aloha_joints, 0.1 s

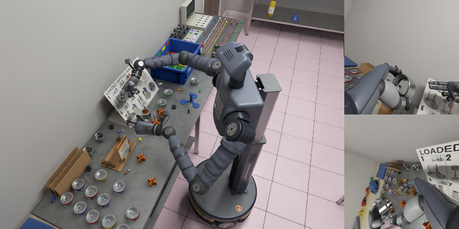R joints 63 56 -56 84 123 -55 56, 603 -185 289, -18 97 -15, 84 8 -54, 80, tips 15 -1 125, 24 94 125, 6 94 125, -10 40 66, -22 39 59. L joints 35 24 -55 115 -23 -47 119, 577 -38 252, 54 -79 -30, -82 -40 -40, 56, tips 15 -11 125, 23 -82 125, 6 -82 125, -10 -43 56, -22 -42 51. Torso joints 721. Base. Camera 387 911 1305, -1 -67 -74, -100 6 -4
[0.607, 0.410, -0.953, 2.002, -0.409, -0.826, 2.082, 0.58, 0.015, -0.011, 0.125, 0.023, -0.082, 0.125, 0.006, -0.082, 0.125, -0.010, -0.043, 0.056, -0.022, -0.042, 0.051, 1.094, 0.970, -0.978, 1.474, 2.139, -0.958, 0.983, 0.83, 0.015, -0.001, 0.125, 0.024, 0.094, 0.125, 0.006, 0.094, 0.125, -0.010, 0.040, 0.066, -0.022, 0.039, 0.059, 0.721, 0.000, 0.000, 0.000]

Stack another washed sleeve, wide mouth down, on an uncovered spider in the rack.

[0.629, 0.377, -0.903, 1.907, -0.454, -0.621, 2.196, 0.43, 0.018, -0.044, 0.117, 0.021, -0.063, 0.122, 0.006, -0.066, 0.121, -0.010, -0.042, 0.056, -0.021, -0.042, 0.051, 1.035, 0.919, -0.941, 1.448, 2.232, -0.901, 1.001, 0.83, 0.015, -0.001, 0.125, 0.024, 0.094, 0.125, 0.006, 0.094, 0.125, -0.010, 0.040, 0.065, -0.021, 0.039, 0.059, 0.721, 0.000, 0.000, 0.000]
